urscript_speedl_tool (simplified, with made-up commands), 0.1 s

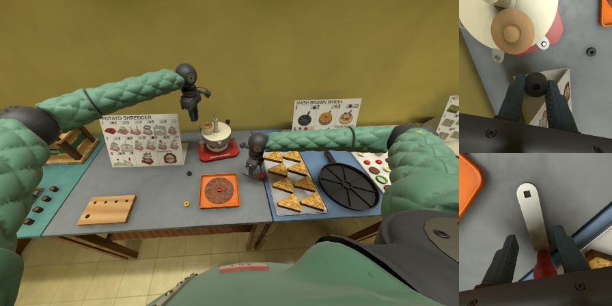R 126 680 488, 0 100 0, 52 0 86, 45. L -181 466 669, 0 100 -1, -34 -1 -94, 26. Base. Head -14 47. Camera 739, 0 74 67, 100 0 0

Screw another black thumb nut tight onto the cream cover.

right: speedl(in_tool([0.002, 0.004, 0.004, 0.00, 0.00, 0.00]), a=5)
right: rq_move(152)
left: speedl(in_tool([-0.001, -0.173, 0.117, 0.04, 0.02, -1.33]), a=5)
left: rq_move(254)
set_base([0.000, 0.000, 0.00])
set_head([0.00, 0.00])
